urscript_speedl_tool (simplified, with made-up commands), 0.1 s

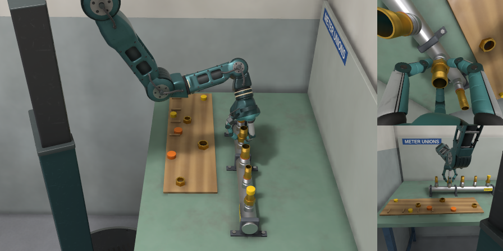R 187 1032 1324, 0 100 0, -40 0 92, 35, tips 0 -26 152, 22 12 152, -23 13 152. Base. Camera 1960, 0 60 80, 100 0 0

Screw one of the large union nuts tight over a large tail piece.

speedl(in_tool([0.000, 0.003, 0.004, -0.05, -0.05, -1.30]), a=5)
rq_move(199)
set_thumb([0.000, -0.057, 0.018])
set_index([0.077, 0.038, 0.027])
set_middle([-0.066, 0.038, 0.019])
set_base([0.000, 0.000, 0.00])
